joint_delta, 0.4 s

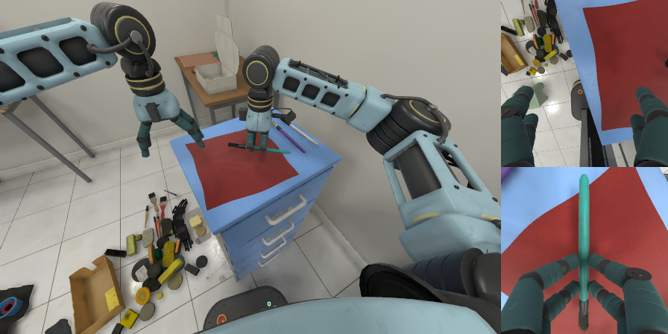R joints 92 36 -78 93 92 -103 -99, 497 -143 999, 0 0 -100, -91 41 0, 5, tips 19 -11 130, 19 10 130, -19 10 131, -19 -12 131. L joints 116 25 -98 83 -67 96 -32, 492 83 1067, 0 0 -100, 0 -100 0, 112, tips 19 66 131, 19 -66 131, -19 -66 131, -19 66 131. Torso joints 648. Base. Head -15 49. Camera 130 -21 1345, 63 -17 -75, -26 -97 0

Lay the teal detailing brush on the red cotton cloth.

R483492516621517497338495t500508497i500487495m500486493r500514494 L500500500500500499500500 B500500500
